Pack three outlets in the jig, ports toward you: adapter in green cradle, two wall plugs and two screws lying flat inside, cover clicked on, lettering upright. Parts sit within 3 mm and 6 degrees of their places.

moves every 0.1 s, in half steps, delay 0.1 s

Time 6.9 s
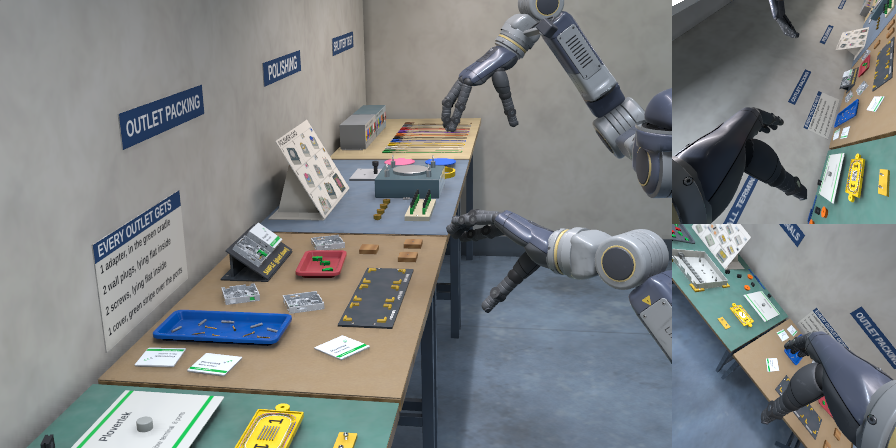C516 R564562637500600500401500485096t515488623i521606624m504606625r487607622l472604602e635570655 L544598532428563529523561424096t515512623i521394624m504394625r487393622l472396602e616636454

L465576328484464467500e548508470
L482572327484466467500
L504568333487466467500
L521564343489468467500
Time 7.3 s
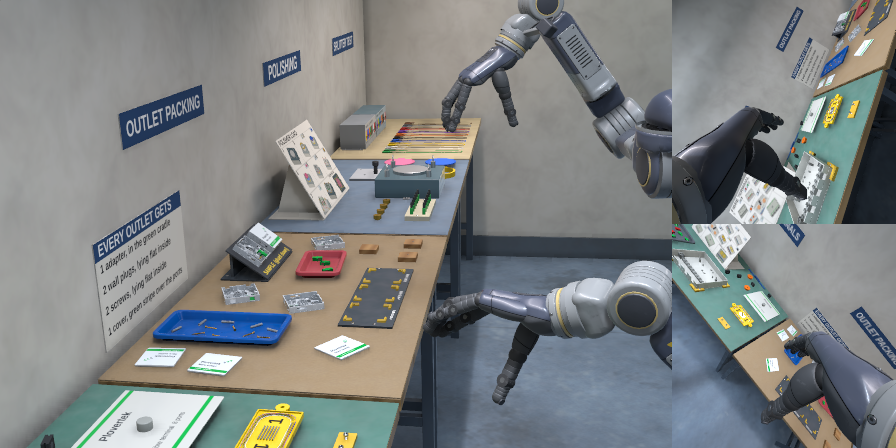C516 R564562637500600500401500485096t515488623i521606624m504606625r487607622l472604602e635570655 L539617490444583501559541430096t515512623i521394624m504394625r487393622l472396602e631639447

L536558353492472466500
L547552365497476468500e540502488
L556546379500478470500e540502490
L563542393500480473500e537504498
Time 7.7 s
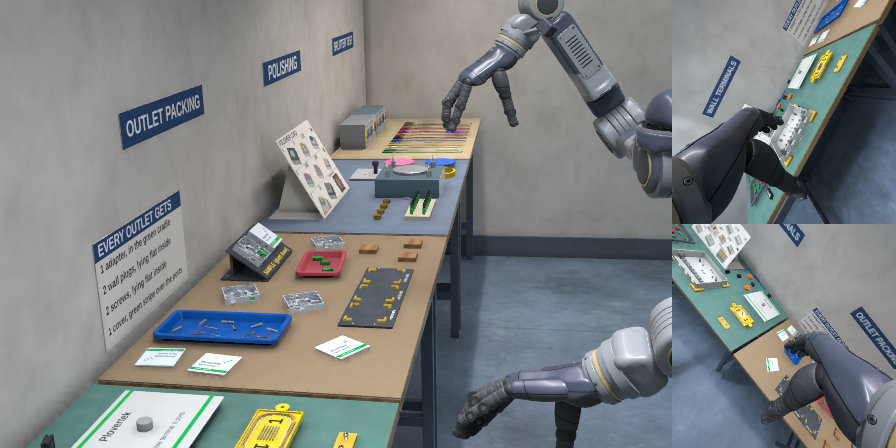C516 R564562637500600500401500485096t515488623i521606624m504606625r487607622l472604602e635570655 L547629463464593491577524441096t515512623i521394624m504394625r487393622l472396602e638640446

L566538407503482476500e533504502
L569532419504484477500e531504504
L569526431506486478500e529502504
L566524443507488483500e524502506
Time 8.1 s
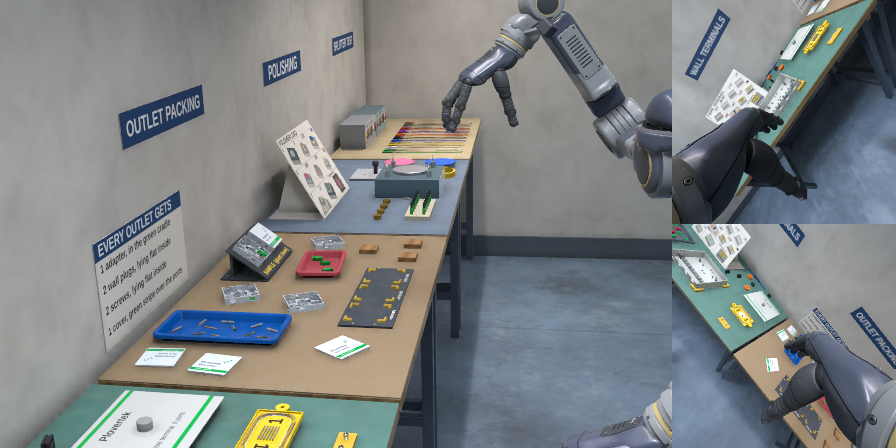C516 R564561637500600500401500485096t515488623i521606624m504606625r487607622l472604602e635570655 L564637442484598491588510453096t515512623i521394624m504394625r487393622l472396602e648641448

L564522452508488485500e523504507
L558516461506490487500e519502506
L553512467506492487500
L547512474506494490500
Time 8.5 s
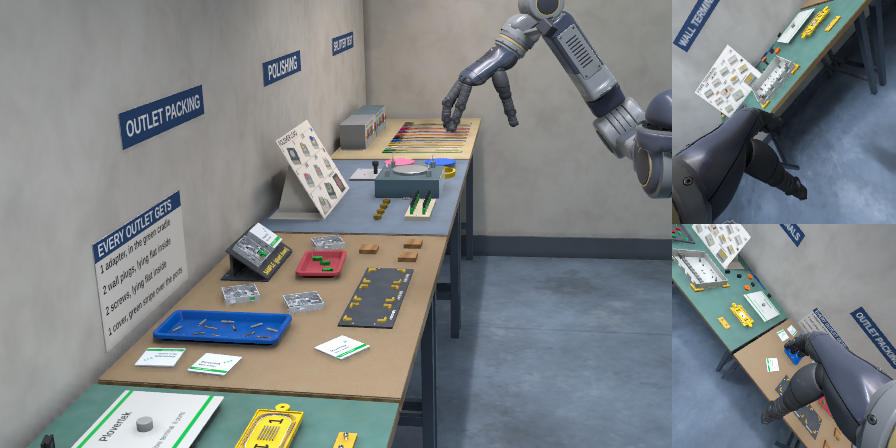C516 R564561637500600500401500485096t515488623i521606624m504606625r487607622l472604602e635570655 L576641434493600495591504460096t515512623i521394624m504394625r487393622l472396602e651642449

L538510481507494493500
L533506484505496494500
L528504487504496496500
L519504493
